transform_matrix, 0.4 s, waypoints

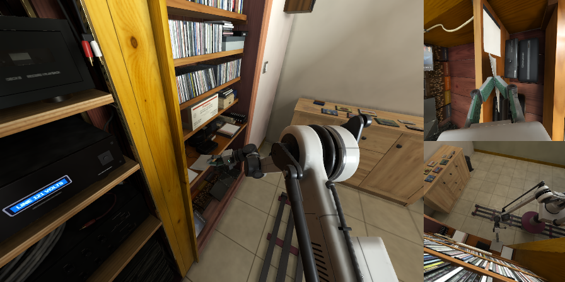R 610 601 855, -30 85 -43, -14 40 90, 2. Base. Camera 56 246 1464, 70 43 -57, 52 -86 0
matrix: -0.942 -0.142 -0.304 0.610 -0.335 0.402 0.852 0.601 0.001 0.905 -0.426 0.855; gripper: 0.002
base: 0.000 0.000 0.000

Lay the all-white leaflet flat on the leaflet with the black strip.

matrix: -0.943 -0.141 -0.303 0.602 -0.334 0.399 0.854 0.630 0.000 0.906 -0.423 0.907; gripper: 0.000
